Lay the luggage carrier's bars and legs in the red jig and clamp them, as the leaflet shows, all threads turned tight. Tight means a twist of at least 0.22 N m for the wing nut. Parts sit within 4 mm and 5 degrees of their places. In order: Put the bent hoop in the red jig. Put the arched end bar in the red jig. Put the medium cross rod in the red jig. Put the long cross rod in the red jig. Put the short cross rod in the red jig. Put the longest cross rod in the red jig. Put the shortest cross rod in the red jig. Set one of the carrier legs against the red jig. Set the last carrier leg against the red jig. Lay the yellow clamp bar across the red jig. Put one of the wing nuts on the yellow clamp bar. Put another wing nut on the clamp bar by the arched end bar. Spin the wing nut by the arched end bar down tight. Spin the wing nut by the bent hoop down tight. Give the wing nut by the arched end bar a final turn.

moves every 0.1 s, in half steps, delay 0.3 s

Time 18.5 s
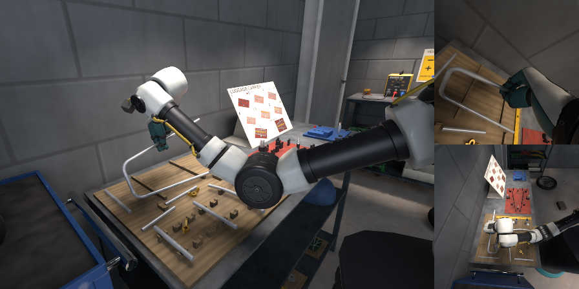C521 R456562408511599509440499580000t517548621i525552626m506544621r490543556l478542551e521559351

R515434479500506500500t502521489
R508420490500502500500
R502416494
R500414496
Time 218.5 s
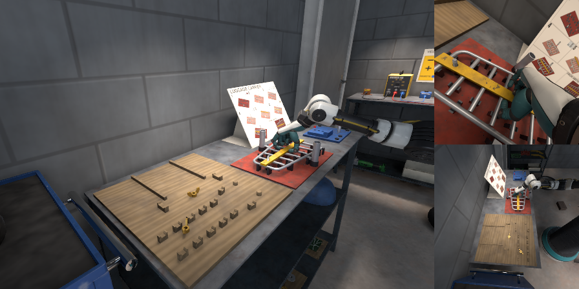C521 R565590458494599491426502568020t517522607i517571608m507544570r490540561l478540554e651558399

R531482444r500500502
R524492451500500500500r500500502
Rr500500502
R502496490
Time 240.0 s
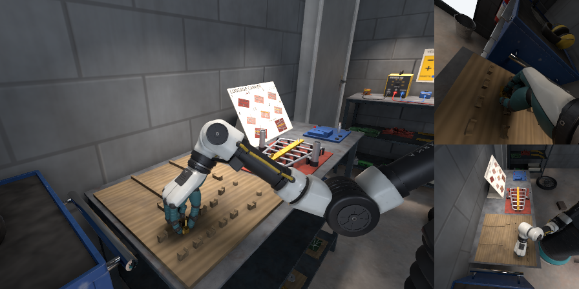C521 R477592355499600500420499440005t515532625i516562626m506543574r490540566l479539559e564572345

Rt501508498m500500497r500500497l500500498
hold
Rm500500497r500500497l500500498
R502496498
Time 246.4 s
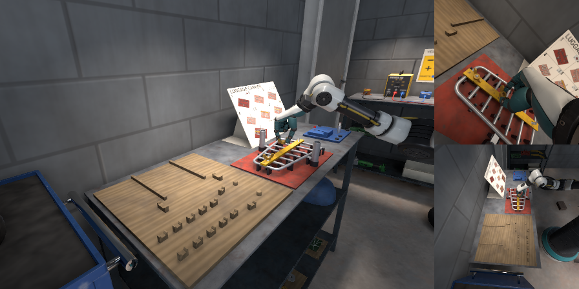C521 R560572447500600501418500558005t516533624i516561626m507544568r490542560l479540555e646557400

R576506586502536500500
R574506585502536500500
R568506579500534500500
R547504554500524500500
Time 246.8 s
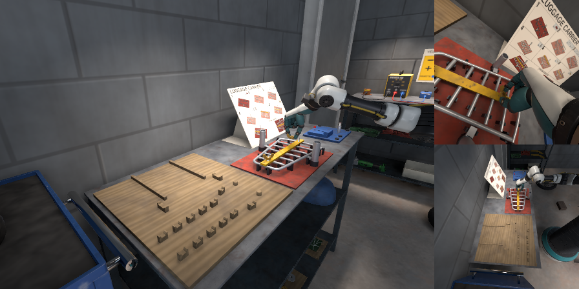C521 R576575467500600500438500579005t516533624i516561626m507544568r490542560l479540555e657548404

R521500523
R506496502502502500500t501505499i501493498
hold
hold
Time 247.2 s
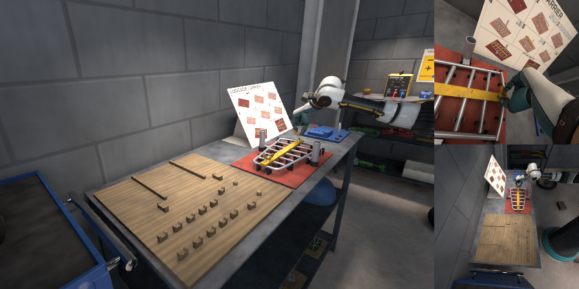C521 R587576481500600500454500589005t516533624i516561626m507544568r490542560l479540555e658545406

hold
hold
hold
hold
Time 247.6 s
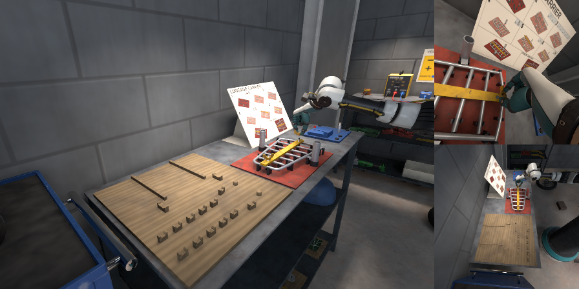C521 R588576481500600500455500589005t516532624i516561626m507544568r490542560l479540555e658545406

R504494494
hold
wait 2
R506504498
R508512500
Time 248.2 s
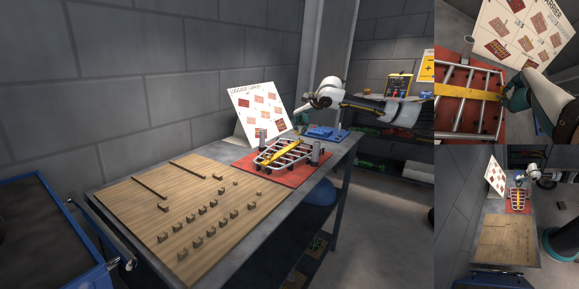C521 R588576481500600500455500589005t516532624i516561626m507544568r490542560l479540555e659544406

R506516500
R504514498
R502512496
R502510496500500500500
R502512496
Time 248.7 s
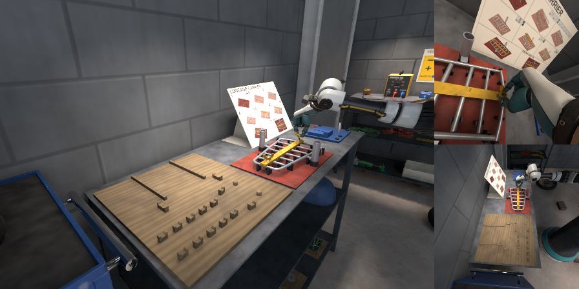C521 R588579481500600500455500589005t516532624i516561626m507544568r490542560l479540555e660545406

R502512496
hold
Rt499505499i500494498
R504498496
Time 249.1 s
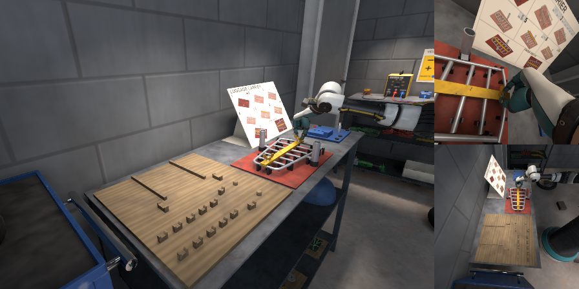C521 R588581481500600500455500589005t516532624i516561626m507544568r490542560l479540555e659546405

hold
hold
Rt500502499i501497499
Rt501500500i500499500
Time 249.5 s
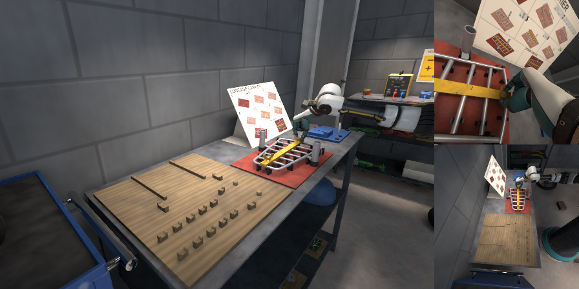C521 R588583481500600500455500589005t516532624i515561626m507544568r490542560l479540555e660546405

Rt500498500i500502500
Rt500496500i499504500
Rt499493500i499508499m500500502r500500501l500500501
Rt499495500r500499503l500499502
Ri500503500m500500502r500498503l500499504
Rm500500502r500498503l500499503
R502486496m500500502r500500502
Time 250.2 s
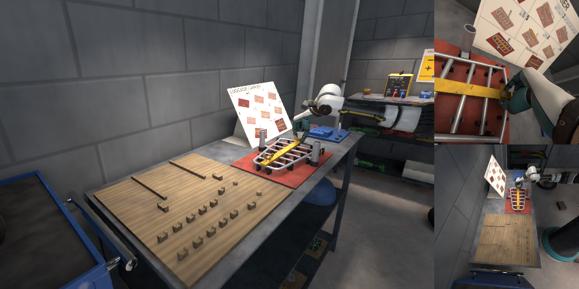C521 R589583481500600500455500589013t516527624i515567625m507544569r490541561l479540555e660546405

R502470496m500500502r500500502l500500501
R502452496m500500502
R502442498m500500502r500500502
R504450498m500500502
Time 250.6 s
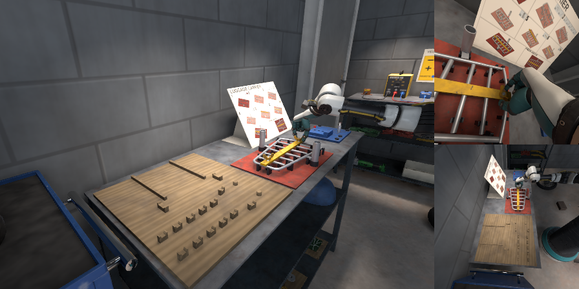C521 R588583481500600500455500589015t515526624i515568626m507543571r490540564l478539558e660546405

hold
R502490496
hold
hold
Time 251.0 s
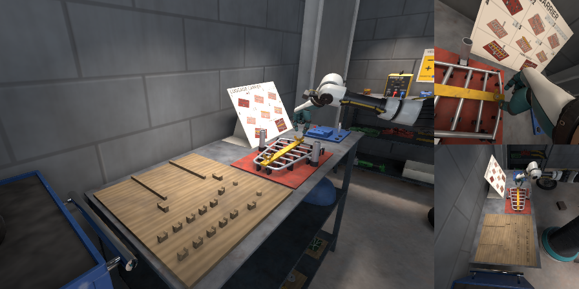C521 R588573481500600500455500589015t515526624i515568626m507543573r490540566l478539559e659543406

R504496496
Rt515505500i500511501m499500505r500500501
Rt539525492i500534497m498510532r500498514l501498505
Rt550544477i507561483m496553552r497524546l497507529
